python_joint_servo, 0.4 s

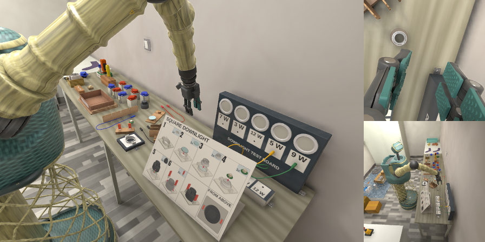R joints 133 23 26 106 -66 -35 -36, 789 -166 203, 26 4 -96, 96 2 26, 45. Torso joints 681. Base. Camera 203 -853 685, 51 68 -53, 81 -58 4
arm.servo_j([2.329, 0.393, 0.462, 1.851, -1.151, -0.610, -0.627])
arm.gripper.move(0.045)
torso.move(0.681)
base.move(0.000, 0.000, 0.000)

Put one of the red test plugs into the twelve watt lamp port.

arm.servo_j([2.291, 0.201, 0.512, 1.808, -1.174, -0.510, -0.408])
